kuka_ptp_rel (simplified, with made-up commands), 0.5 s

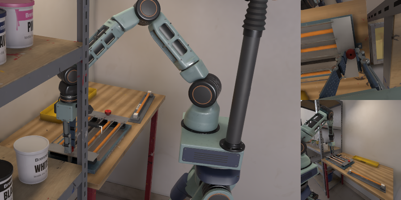R joints 14 39 42 103 -33 51 -132, 500 148 69, 0 -1 -100, 8 100 -1, 27. Torso joints 387. Base. Camera 124 1335 795, 7 -92 -39, -99 -11 7

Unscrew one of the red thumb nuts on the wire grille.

PTP_REL {A1 0.37, A2 0.08, A3 0.47, A4 0.12, A5 -0.43, A6 0.06, A7 -1.88}
GRIP(37.9)
